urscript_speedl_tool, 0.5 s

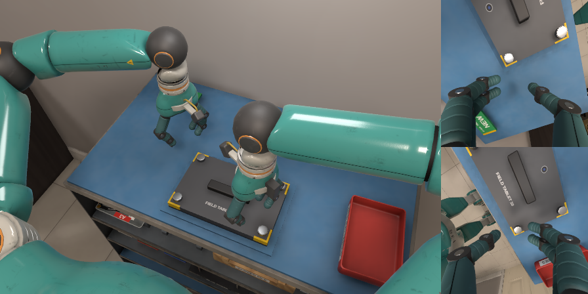R 41 587 305, 0 100 -1, 74 0 68, 45, tips 0 -32 145, 12 30 147, -12 30 147. L -106 596 502, 0 100 0, -80 0 -60, 45, tips 0 32 145, 12 -31 146, -12 -31 146. Base. Camera 700, -3 79 61, 100 4 0

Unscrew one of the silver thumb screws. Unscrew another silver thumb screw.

speedl(in_tool([-0.030, 0.007, 0.052, 0.01, 0.00, 0.89]), a=5) # right
rq_move(162) # right
set_thumb([0.000, 0.000, 0.000]) # right
set_index([0.000, 0.000, 0.000]) # right
set_middle([0.000, 0.000, 0.000]) # right
speedl(in_tool([0.046, -0.022, 0.035, 0.00, 0.00, 0.59]), a=5) # left
rq_move(162) # left
set_thumb([0.000, 0.000, 0.000]) # left
set_index([0.000, 0.000, 0.000]) # left
set_middle([0.000, 0.000, 0.000]) # left
set_base([0.000, 0.000, 0.000])
